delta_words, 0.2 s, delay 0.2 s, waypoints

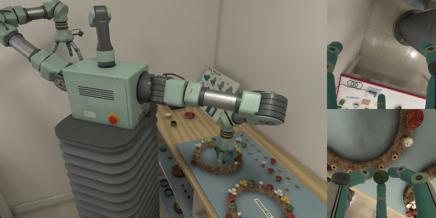R 278 749 854, 0 100 0, 47 0 -89, 28, tips 0 -22 146, 19 11 146, -19 11 146. L -508 339 1204, 0 100 0, 94 0 -34, 142, tips 0 82 147, 71 -41 147, -71 -41 147. Base. Camera 1657, 0 48 88, 100 1 0

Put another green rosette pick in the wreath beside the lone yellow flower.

R down 15 cw 1 close 15t500504498i495496498m506497497 L near 1 tipaway 0 B500500500
